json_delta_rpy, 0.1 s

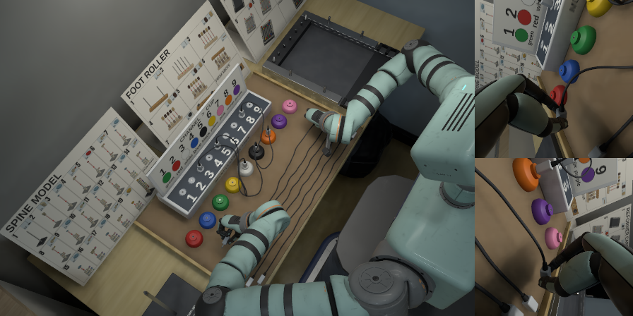R 414 -248 51, 3 -46 -89, 99 -8 8, 2, tips 13 27 104, 13 48 106, 5 37 57. L 430 230 74, 2 45 -89, -100 -2 -3, 1, tips 12 -29 104, 13 -49 105, 6 -37 57. Base. Camera 161 461 1273, 29 -34 -90, -83 -56 -5

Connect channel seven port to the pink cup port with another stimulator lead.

{"right": {"position": {"x": 4.4, "y": -1.1, "z": 8.2}, "rotation": {"roll": 3.6, "pitch": -1.0, "yaw": -1.2}, "grip": 0.00}, "left": {"position": {"x": 7.3, "y": -18.6, "z": 8.3}, "rotation": {"roll": -3.6, "pitch": -0.2, "yaw": 0.5}, "grip": 0.00, "index": {"index_x": 0.0, "index_y": 1.3, "index_z": -1.0}, "middle": {"middle_x": 0.0, "middle_y": -0.1, "middle_z": -1.5}}}
